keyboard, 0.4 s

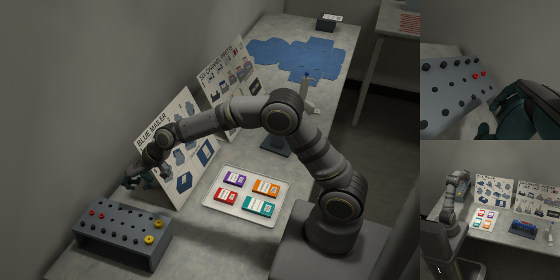R -194 837 797, 5 100 -1, -100 5 2, 12, tips 15 22 91, 14 56 91, 5 36 62. Base. Camera 991, 1 63 78, 100 -2 0

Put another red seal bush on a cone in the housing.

> a73 f27 s30 q3 j2
